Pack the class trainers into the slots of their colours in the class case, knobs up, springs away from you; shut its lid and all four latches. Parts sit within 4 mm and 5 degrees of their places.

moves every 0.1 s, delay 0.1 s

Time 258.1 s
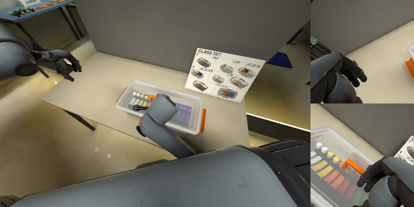C556 R506619316493600503522498598036t517520623i526573625m506573625r487540566e562625247 L411581340500600503499503400044t517483623i526423625m506423624r487460566e378526228

L501503506 B491498509
L500503506
hold
hold
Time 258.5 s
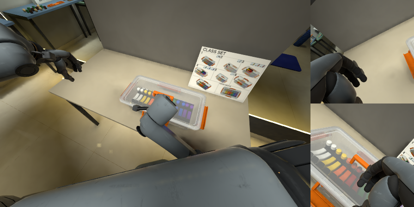C556 R506620315493600503522499598036t517520623i526573625m506573625r487540566e562624246 L412581339500600502499502400044t517483623i526423625m506423624r487460566e378526229

hold
hold
hold
R500500501
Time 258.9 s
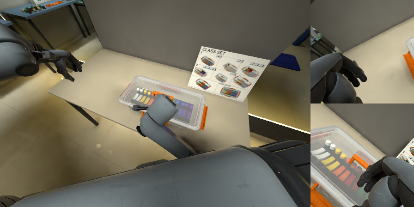C556 R506619316493600503522499598036t517520623i526573625m506573625r487540566e561625247 L411581340500600503499503400044t517483623i526423625m506423624r487460566e378526230

hold
hold
R502500508500499502500t500503500i500496500m500496500 L507507498500502499500t500496500i500504500m500503500 B500500500
R504501519499498503500t500504500i500495500m500495500 L515516496499504497500t500495500i500505500m500504500
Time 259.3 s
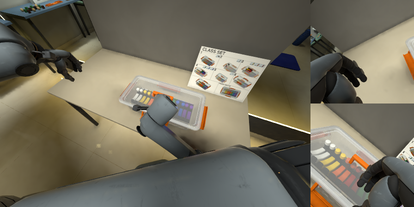C556 R506619316492600503522499598036t517520623i526573625m506573625r487540566e562624247 L412581340500600503499503400043t517483623i526423625m506423624r487460566e378526230

R507502533499497506500t500504500i500495500m500495500e502499512 L525529495498506494500i500505500m500504500
R510503546499495508500t500503500i500495500m500495500e512497523 L534540494498509492500t500496500i499505500m500504500
R512503554498494509500t500503500i500495500m500495500e511496528 L540545492498510491500i499505500m500504500
R514502557498495510500t500503500i500495500m500495500e503496527 L541546491498511491500t500497500i499506500m500504500
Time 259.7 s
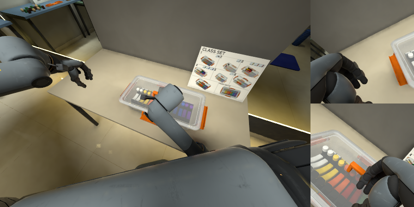C556 R509621332483599499516504599025t517525623i525566625m506566625r487540566e564623256 L425596337509600499488500401032t517478623i526430625m506428624r487460566e377529234

R514502558499495511500t500503500i500495500m500494500e500495526 L541547490497511491500t500497500i499506500m500504500
R514502557499494511500t500504500i500495500m500494500 L541546490498510490500t500497500i499506500m500504500
R519502556499494511500i499495500m500494500 L542539487499508487500t500496500i499506499m500504500
R525502554499494512500t500504501i499494500m500494500 L544531482499506484500t500496500i499506499m500504500
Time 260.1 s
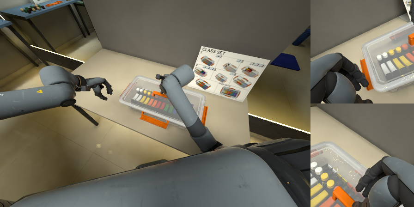C556 R515622357467594493506510599015t517528623i525560625m506559625r487540566e564621269 L444616332523597493472500404023t517475623i525437625m506433624r487460566e377538244

R531501551499493514500t500504501i499494500m500494500 L547518475500503481500t500496500i500505500m500504500
R535501547498493514500t500505500i499494500m500495500 L548508471502500478500t500496500m500504500
R534504539498494512500t500507500 L543505471502499478500t500496500i500504500m500504500
R530507531499495511500t500507499 L536506473501498480500t500496500i500505500m500504500
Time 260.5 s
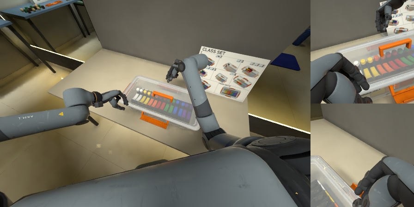C556 R527623378450585485493514599003t517533624i524553625m506552625r487540566e567614282 L465623321550586493470509405012t517470623i524443625m506438624r487460566e375553240

R526511525499495510500t500506500 L529509476501496482500t500496500i500505500m500504500
R523516516499495509500t500504499i500498499m500499499 L518515480502493485500t500496500m500505500
R521520508499496508500t501513495i499493497m500493496r500500499 L509520484502491487500t500496500m500505500
R520522505499497508500t504526488i499486494m500487493r500500497 L506522485502491488500t500496500m500505500
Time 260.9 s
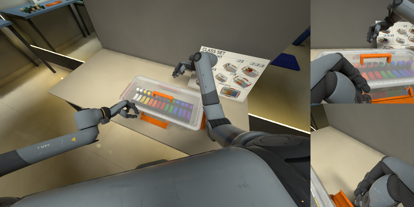C556 R538628387439576478483514597000t517540624i524551625m506551624r487540566e571610287 L477627312570571498480518404002t517465623i524448625m506443624r487460566e379578224

R521525505498496508500t504527487i499485493m500487493 L504528484502488488500t500496500m500505500
R524531504498495508500t503518492i499489495m500493496r500500497 L501536482502485487500t500496500m500503500
R524532503498496509500t502510496i499494497m500497498r500500497 L499539481501484487500t500495500
R519524502499497507500t501501499i500498499m500501500r500500497 L499532484501487490500t500496499i500503499m500502499
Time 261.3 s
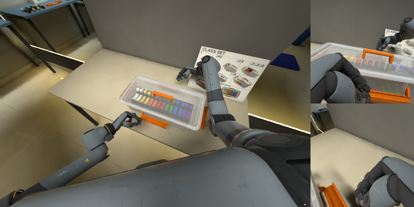C556 R547640388431566471474514596000t516543622i524551624m506548623r487540563e573605292 L479639305582556515502522403000t517461624i524448625m506449625r487460566e397600198

R511515501499498504500t500499500i500499500m500502501r500500497 L499521490501491493500t502485494i499509496m500507496r500500498
R505507500i500499500r500501498 L499510496t502484493m500508496r500500497
R500502500500500500500 Lt501493498i500505499m500503499r500500497
Rr500501501 Lt501499500i500502500m500500501r500500497
